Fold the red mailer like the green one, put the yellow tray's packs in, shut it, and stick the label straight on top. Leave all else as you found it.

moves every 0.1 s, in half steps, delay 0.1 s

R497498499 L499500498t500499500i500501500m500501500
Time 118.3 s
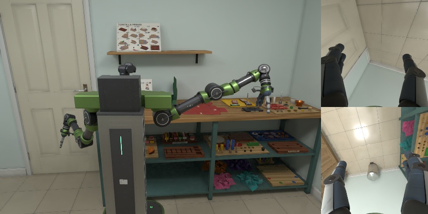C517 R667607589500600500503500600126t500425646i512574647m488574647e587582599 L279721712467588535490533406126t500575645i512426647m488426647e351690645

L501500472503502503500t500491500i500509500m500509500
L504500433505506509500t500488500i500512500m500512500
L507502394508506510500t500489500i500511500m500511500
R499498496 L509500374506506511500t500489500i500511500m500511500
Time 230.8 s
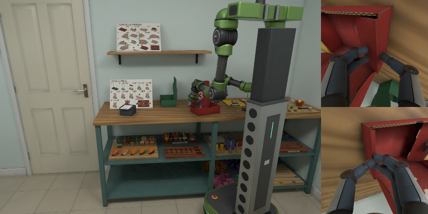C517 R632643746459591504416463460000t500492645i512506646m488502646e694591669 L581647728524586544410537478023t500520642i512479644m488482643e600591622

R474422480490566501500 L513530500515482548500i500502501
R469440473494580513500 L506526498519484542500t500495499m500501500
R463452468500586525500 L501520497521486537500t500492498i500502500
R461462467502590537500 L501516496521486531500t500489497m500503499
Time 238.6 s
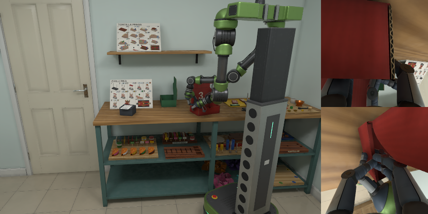C517 R577643725542587525583452529000t500497643i512505646m488504646e646570684 L579654727467567567409497459007t500515644i512492643m488491643e603591616

R509444488518494510500t500491502i500506500m500505500 Li500503499
R526414489522480520500t500485503i500512501m500513501 Lm500503499
R557410499507456527500t500485502i500513501m500514501
R589428513491432529500 Lt500497498i500504498
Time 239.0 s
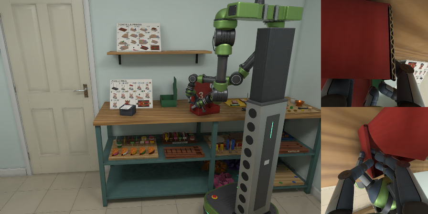C517 R578635725535587533584455530007t500487645i512512647m488511647e652575680 L579654728468567567409497459006t500515644i512492643m488492643e602591616

R611446527478416527500m500505500
R615458532475408526500
R614468534476404523500t500501500i500500499m500500499
R611476531485402522500t500501500 Lt500503499i500495500m500493500
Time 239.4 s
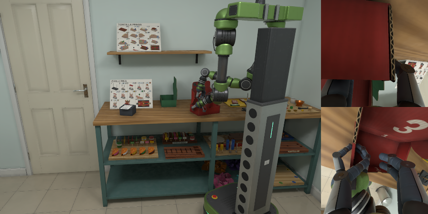C517 R593627728508594533569471567021t500480645i512519647m488518647e671585678 L579654727467567567409496459006t500516644i512492642m488492643e602591616

R608484530493400522500 Lt500506501i500489503m500488502
R607490528508404523500 Lt500508501i500486504m500485503
R605498527524410526500 Lt500506502m500490503
R602502524540416529500 Lt500503501i500494502
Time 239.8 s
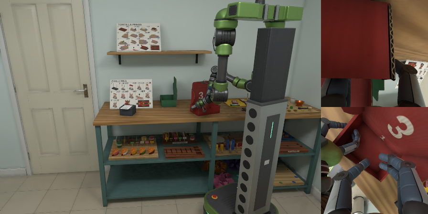C517 R609624734480594528529479593019t500481645i512518646m488518646e684588677 L579654728468567567409496459024t500522644i512482645m488481645e602591616

R601506522552416526500
R602508524559414517500 L502490495496500495500
R605508527563408505500 L502472489485504488500
R608508530564404488500t500492500i500508500m500508500 L503452484476506479500i500499500
